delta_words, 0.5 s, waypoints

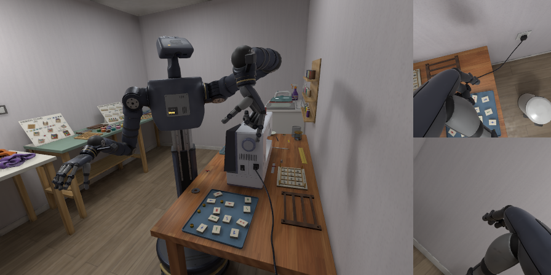R -529 376 674, -5 85 -53, -7 -53 -85, 96, tips 15 -12 123, 21 106 124, 4 106 125, -13 107 122, -28 104 102. L 98 171 598, -54 82 -19, -84 -53 12, 72, tips 15 12 123, 16 -105 124, 6 -44 74, -10 -40 66, -21 -39 60. Base. Camera 644, -2 30 95, 100 7 0

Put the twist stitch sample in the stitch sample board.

Rt500500500i500500500m500500500r500500500l500500500 L left 55 down 46 away 60 tipaway 1 ccw 18 tipright 1 close 30t500480496i499524489m500500501r500500501l500499499 B500500500
